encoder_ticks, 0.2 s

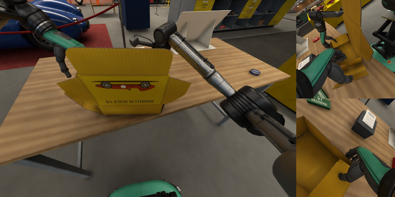R joints 76 25 -48 86 52 -99 38, 594 -98 853, -35 3 -94, 93 10 -35, 56, tips 16 11 124, 21 80 125, 4 83 125, -12 76 122, -27 78 109. L joints 91 40 -55 73 110 -103 -49, 539 176 948, -23 4 -97, 6 100 3, 62, tips 15 -8 124, 21 -85 125, 4 -85 125, -13 -85 122, -27 -88 109. Torso joints 156. Base. Head -9 35. Camera 190 -13 1191, 64 -12 -76, -15 -99 4
2911,2335,1498,3022,2641,927,2484,56,16,11,124,21,80,125,4,83,125,-12,76,122,-27,78,109,3083,2498,1418,2884,3302,872,1485,62,15,-8,124,21,-85,125,4,-85,125,-13,-85,122,-27,-88,109,156,0,0,2048,1950,2451

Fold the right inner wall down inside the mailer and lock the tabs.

2907,2338,1499,3028,2641,929,2485,53,15,13,124,21,78,125,4,83,125,-13,76,121,-27,78,109,3037,2581,1467,2964,3314,920,1422,62,15,-8,124,21,-85,125,4,-86,125,-13,-86,122,-28,-87,110,156,0,0,2048,1950,2451
